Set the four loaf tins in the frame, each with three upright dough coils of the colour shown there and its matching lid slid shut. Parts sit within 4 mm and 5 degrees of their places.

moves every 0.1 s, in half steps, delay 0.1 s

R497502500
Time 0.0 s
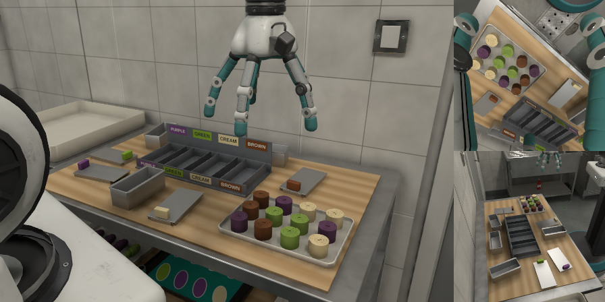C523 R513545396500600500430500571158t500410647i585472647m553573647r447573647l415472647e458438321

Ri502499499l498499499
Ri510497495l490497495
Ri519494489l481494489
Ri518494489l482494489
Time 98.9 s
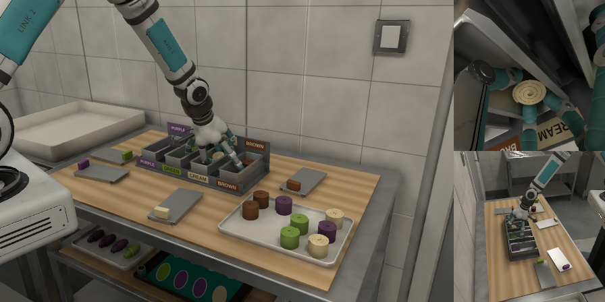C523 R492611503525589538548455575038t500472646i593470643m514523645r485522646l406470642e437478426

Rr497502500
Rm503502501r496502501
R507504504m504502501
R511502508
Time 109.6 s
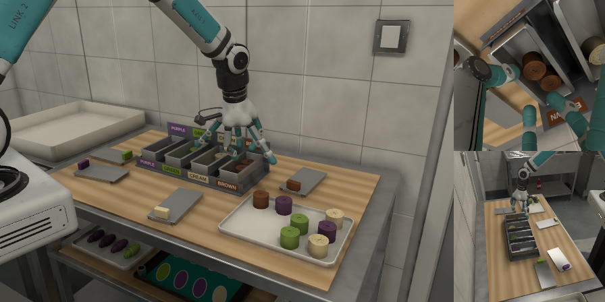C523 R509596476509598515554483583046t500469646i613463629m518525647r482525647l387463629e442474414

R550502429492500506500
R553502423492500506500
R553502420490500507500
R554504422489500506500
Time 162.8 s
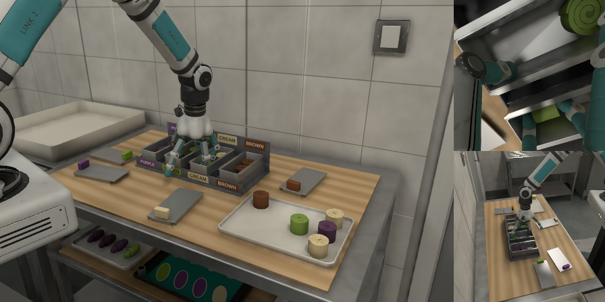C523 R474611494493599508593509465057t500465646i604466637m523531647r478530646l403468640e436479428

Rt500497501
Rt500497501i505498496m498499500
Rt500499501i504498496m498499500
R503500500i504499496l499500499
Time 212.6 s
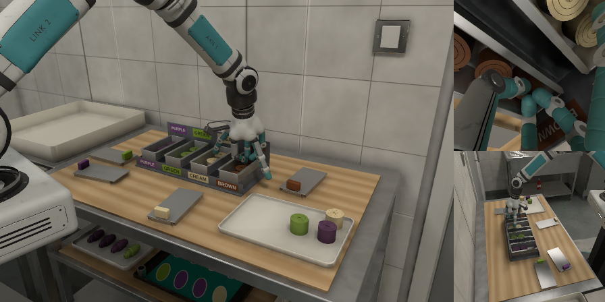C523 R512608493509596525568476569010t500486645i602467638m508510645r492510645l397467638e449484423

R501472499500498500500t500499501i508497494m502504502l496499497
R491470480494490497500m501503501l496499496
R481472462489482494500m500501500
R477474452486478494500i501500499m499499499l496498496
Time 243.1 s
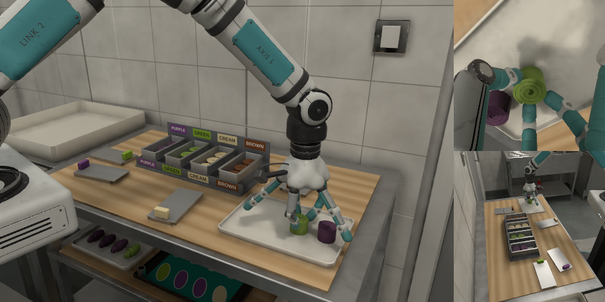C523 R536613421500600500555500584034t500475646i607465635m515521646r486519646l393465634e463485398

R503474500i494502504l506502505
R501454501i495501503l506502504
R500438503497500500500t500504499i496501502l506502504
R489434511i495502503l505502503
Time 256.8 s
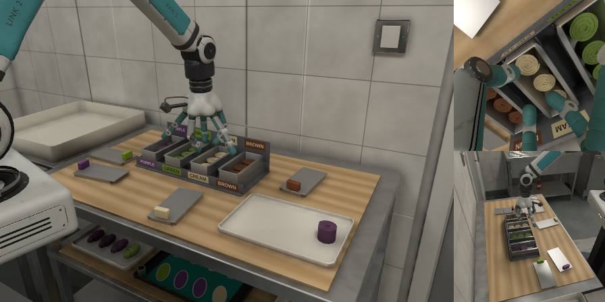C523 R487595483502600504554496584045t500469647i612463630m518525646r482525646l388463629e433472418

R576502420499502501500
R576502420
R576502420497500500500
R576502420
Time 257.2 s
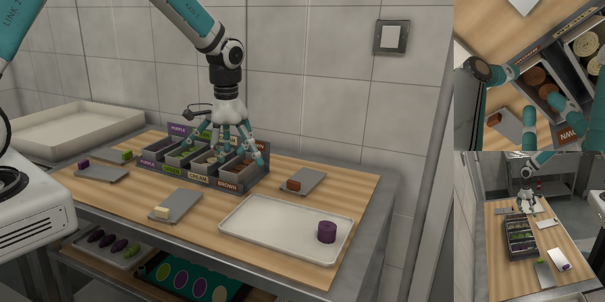C523 R504595463501600503555497584046t500469647i612463630m518525646r482525646l388463629e440472412

R576502420497500500500
R576502420
R576502420
R576502420
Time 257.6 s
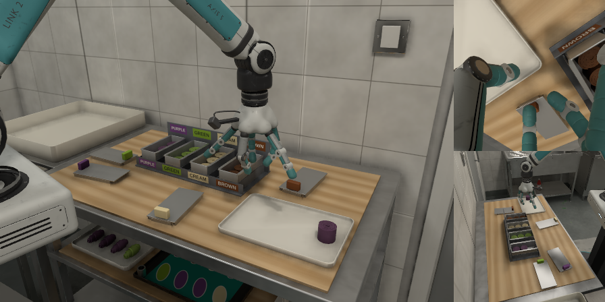C523 R518595448501600502555498584046t500469647i612463630m518525646r482525646l388463629e446473406

R576502420497500500500
R576502420
R577504421
R576504420499500501500
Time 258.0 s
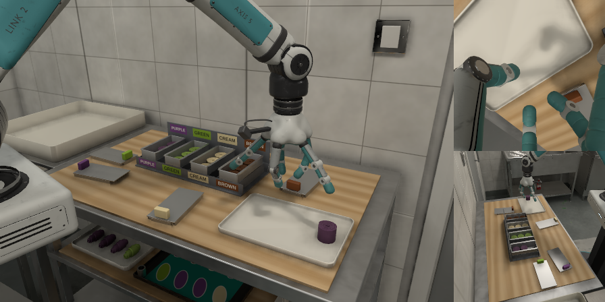C523 R533595431501600501555499584046t500469647i612463630m518525646r482525646l388463629e454477400

R574506421
R569510427497500500500
R556516443
R539520460
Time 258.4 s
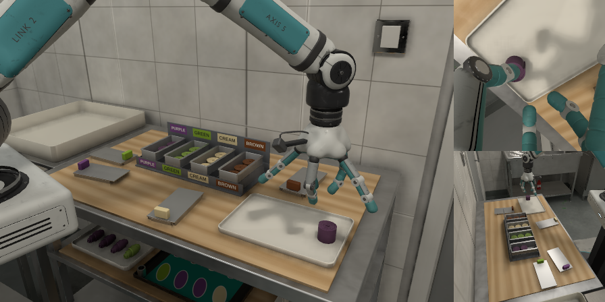C523 R547596415500600500555500584046t500469647i612463630m518525646r482525646l388463629e463483394

R522514480
hold
R503502500
hold
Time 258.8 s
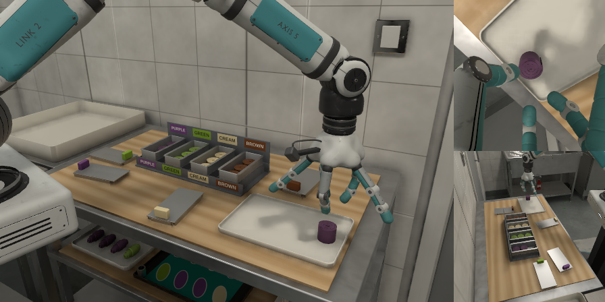C523 R549598413500600500555500584046t500469647i612463630m518525646r482525646l388463629e465485393

hold
hold
R504504501
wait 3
R501528501
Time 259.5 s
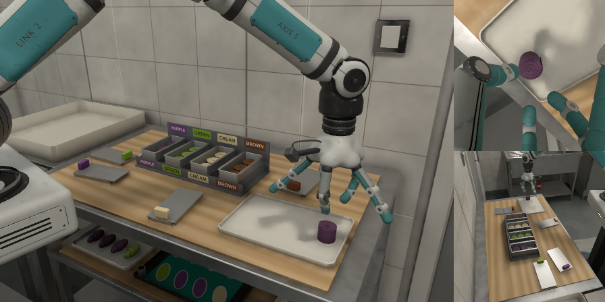C523 R550598413500600500555500584046t500469647i612463630m518525646r482525646l388463629e465485394

R500554503
R500564503
R503556500t500503500i501500499m499499500r501499500
R503544500t500506500m497496500r503496500
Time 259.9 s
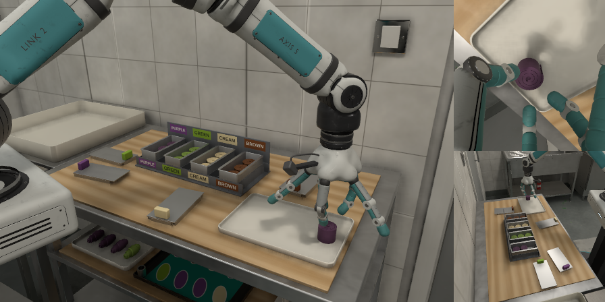C523 R549608413500600500555500584046t500469647i612463630m518525646r482525646l388463629e468490395

R503530500t500506500
R503516500t500506500m497496500r503496500
Rt500506500m497496500r503496500
Rt500502499m499499500r500499500
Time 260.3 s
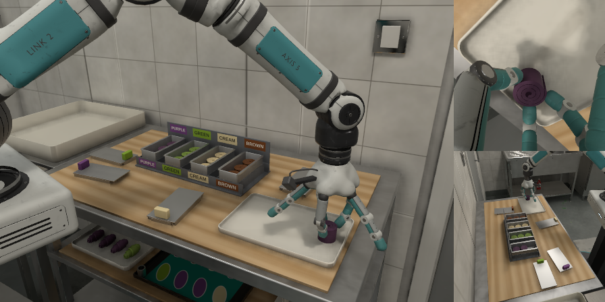C523 R549613413500600500555500584036t500475647i611464631m516522647r484522647l388463629e470491395

Rt500505497i500500499m498497498r502497498l501501502
Rt500506496i497501503m497495497r503496497l504502504
Rt500507497i495502504m496495497r503495497l506502505
R503500500i496501504r503496498l506502505
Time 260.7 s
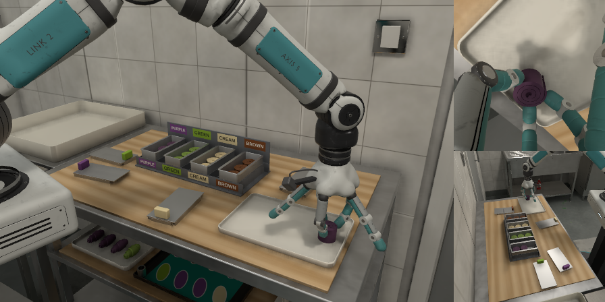C523 R549613413500600500555500584034t500477646i607465634m515521646r485521646l391465632e470492395

R503484500t500506498i496501503m497496498l506502505
R503466500i495501503l506502505
R503446500499500501500i497501502l506502504
R499436504m497495498l506502504
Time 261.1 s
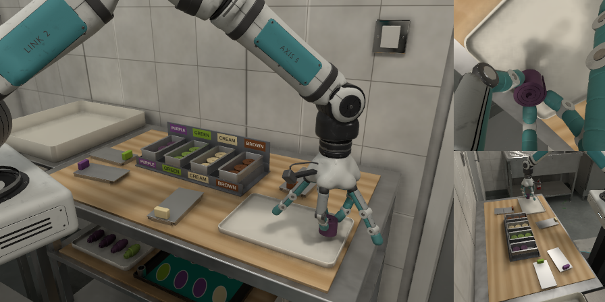C523 R549606413500600500555500584033t500478646i599468641m515521646r485521646l398467638e467488394

R485438516499500501500l506502504
R465448527497500503500l506502504
R445466542496500504500
R431480553496500504500
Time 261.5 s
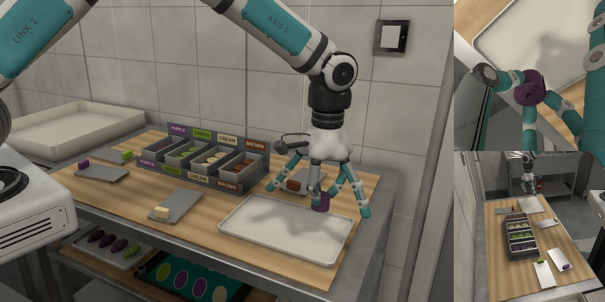C523 R539594420498600497555503584032t500478646i598468641m514520646r486520646l405469643e459480396

R421492557496500504500
R420498559496500504500
R420502559496500504500
R421504560496500504500
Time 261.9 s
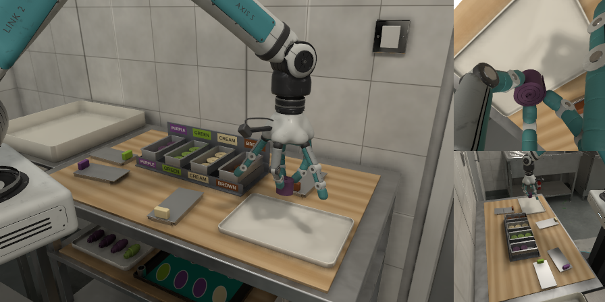C523 R524593431497600494555506584032t500478646i598468641m514520646r486520646l406469643e450474401

R421502560
R420502559497500503500
R419502560496500504500
R419502560496500504500
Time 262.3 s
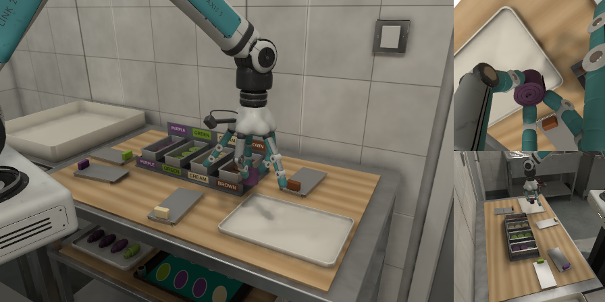C523 R506593444495600491555510583031t500478646i598468641m514520646r486520646l406469643e442470406

R420502559496500504500
R421502560496500504500
R421502560496500504500
R420502559496500504500
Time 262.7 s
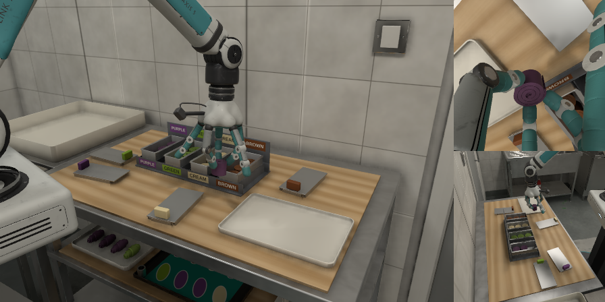C523 R488593457493599488554514583031t500478646i598468641m514520646r486520646l406469643e435469411

R420502559
R420502559499500504500
R421500560497500506500t500504498m497497499
R421500560496500504500
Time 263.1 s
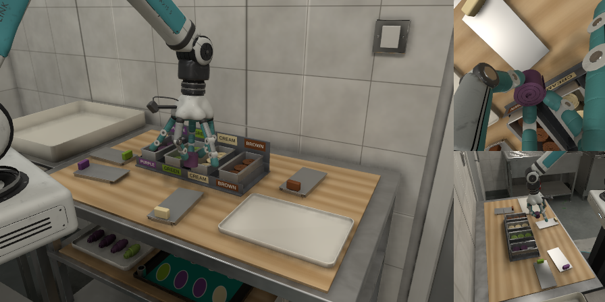C523 R470593470491599485554517582031t500478646i598468641m514520646r486520646l406469643e428468416

R421502560496500504500
R420502559496500504500
R421502560496500504500
R426502564497500503500
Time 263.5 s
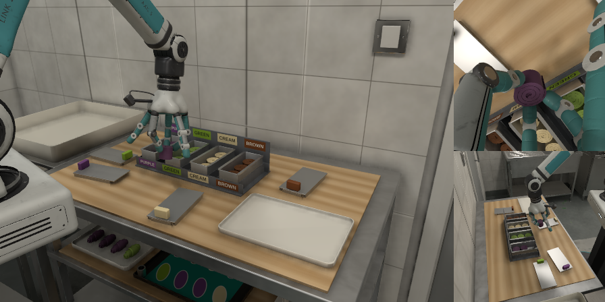C523 R453593483489598482554521582031t500478646i598468641m514520646r486520646l406469643e423470423

R433502571497500506500
R444500580497500506500
R468500587497500503500
R492502588497500503500
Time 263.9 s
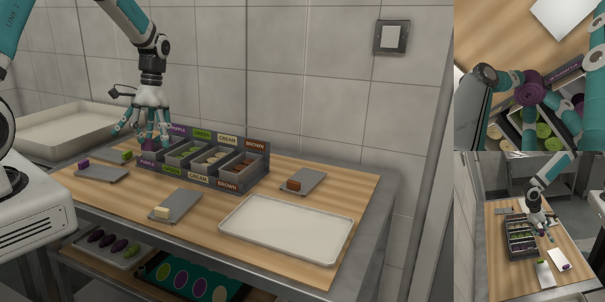C523 R441593500487597479553525581031t500478646i598468641m514520646r486520646l406469643e420476433

R511508578
R518516565499500504500
R516530541
R510542518
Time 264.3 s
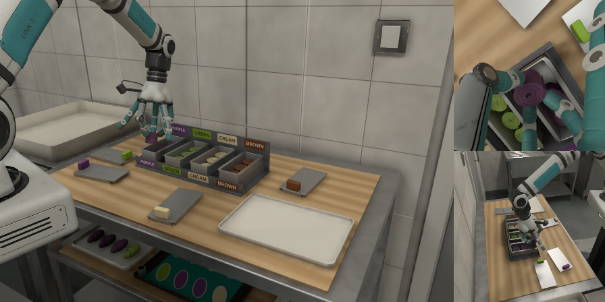C523 R443596514485596477553527581031t500478646i598468641m514520646r486520646l406469643e423487443

R503540503m497496497r503497499
R500532497
R501518496
hold
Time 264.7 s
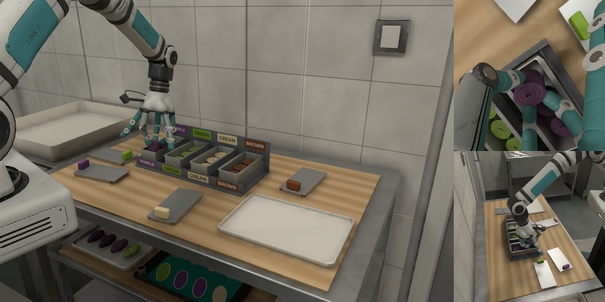C523 R443603514485596478553527581031t500478646i598468641m514520646r486520646l406469643e424490445

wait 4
R501500499
hold
hold
hold
R501504496
R500508494
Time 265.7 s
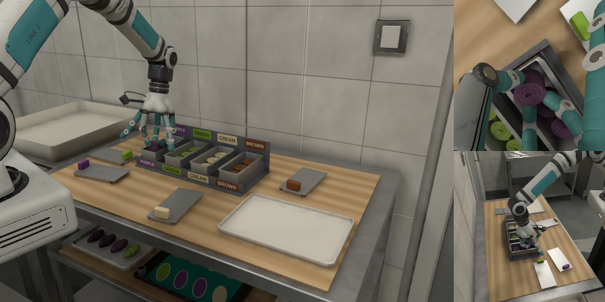C523 R442603514485596478553527581031t500478646i598468641m514520646r486520646l406469643e424489445

R501508496
R501506499t500503499i503499498m498498499r502498499
R503504500t500501500i501500499m499499500r501499500
Rt500499500i501500500m500501500r500501500
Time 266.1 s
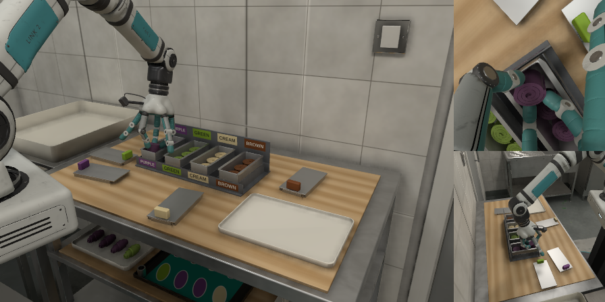C523 R442604513485596478553527581031t500478646i599468641m514520646r486520646l406469643e424489445

hold
Rm501501500r499501500
Rt500499500i500499500
Rt500497500i499500500m502502500r498502500l499500499
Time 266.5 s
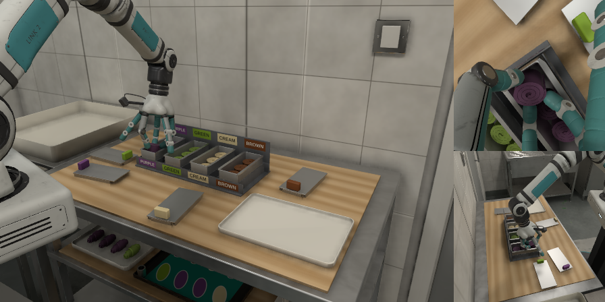C523 R442604513485596478553527581035t500476647i599468641m515521646r485522647l406469643e424489445

Ri500500501
Rt500497500i506499496r499501500l493498496
Rt500498500i510497492l489496492
R503500500t500498500i506498495r499501500l488496491
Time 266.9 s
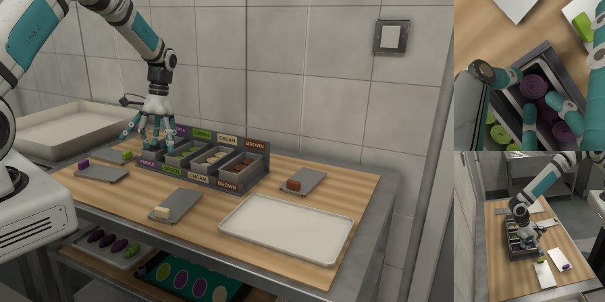C523 R442604513485596478553527581040t500473647i601467639m517523646r484523647l402468640e424489445

R503496500t500498500l489496491
R503490500i510497491
R503482500i510497491l495498496
R503476500501502499500
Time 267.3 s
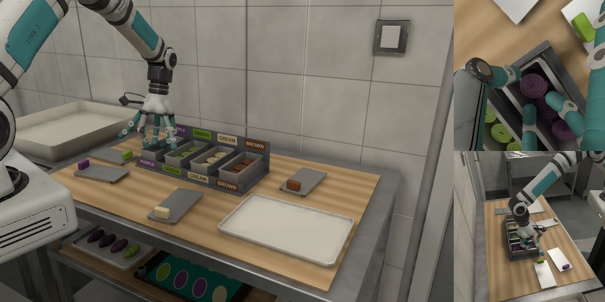C523 R442603513485596478553527581042t500471647i605466636m517523646r483524647l390464631e424489445

R506474506510500493500i506498495
R510478513518500487500i505498495
R513480515522500486500i503499498
R514484517524500484500i504499496
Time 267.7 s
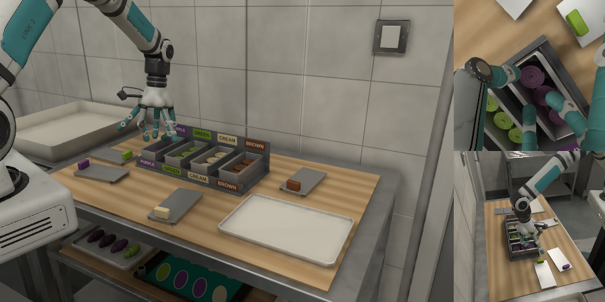C523 R443598515491599487554516582042t500471647i610464632m517523646r483524647l388463629e421482440

R514486517524500484500i503499497
R511490514522500486500
R509494508514500491500
R504498504506500497500
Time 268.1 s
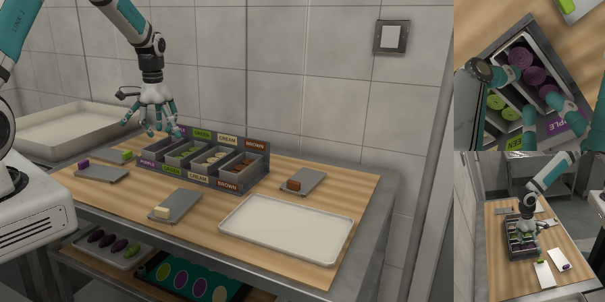C523 R446595519502600503555496583042t500471647i613464629m517523646r483524647l388463630e419477435

hold
hold
R504508499503496494500t500502500m500500501r501499500
R506514497504490490500t500505500m498497501r503496500
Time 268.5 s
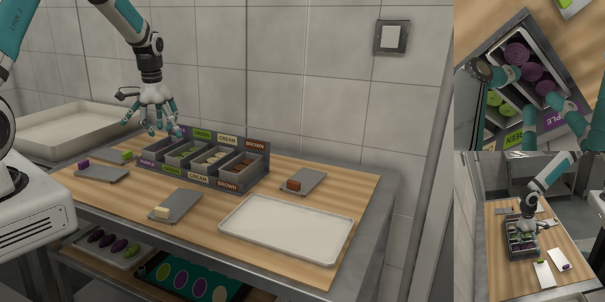C523 R446595520503600504555495584042t500471647i613464629m517523646r483524647l388463630e418477434

R504516496504488487500t500508500m496494500r505493500
R506514497506488486500t500510500m494491500r506491500
R507514496507490487500t500502500m498497500r502497500
R507514496506490489500t500505498i497501502m497496498r503496498l501501501
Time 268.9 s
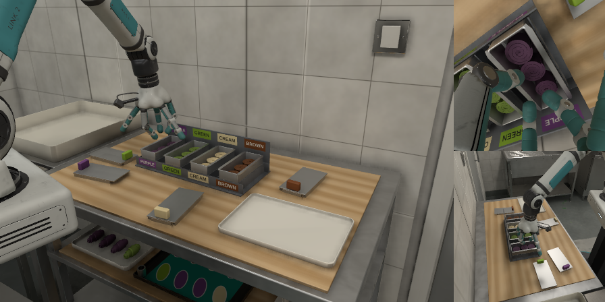C523 R447597519513599509546486588026t500480647i613463629m513517647r488517647l388463630e416476433

R504516496504488487500t500502500i500500499m499498500r501498500l500500499
R503516497504488487500t500504500i501500499m497496500r503496500l499500499
R506514497507488487500t500503501
R507514496507490487500t500503499i501500500m498498499r502498499l500500501
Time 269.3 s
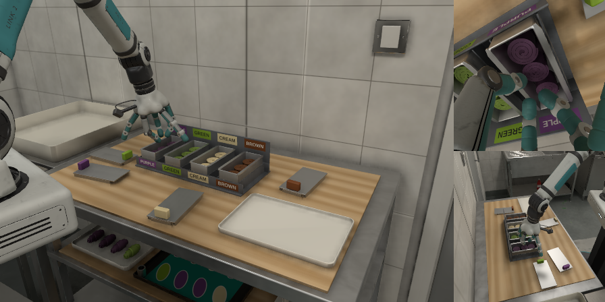C523 R448601519521597514537479590019t500483646i612464629m511514647r490514647l388463629e415475433

R507514496504490487500t500501500m499499500r501499500l500500501
R504516499504490487500
R503528500504492493500
R503534500l499500499
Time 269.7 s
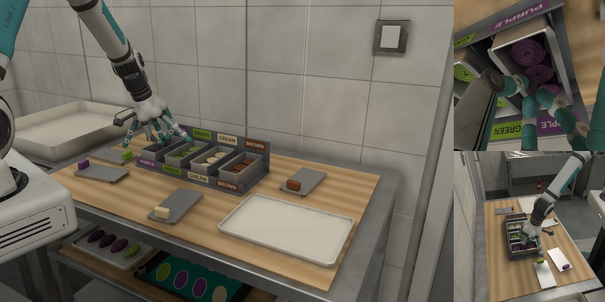C523 R448605518528594520527472592015t500485646i613464629m509513647r491513647l388464630e414475434

R504530499
R501518499i501499499
Ri501499499
R499510499
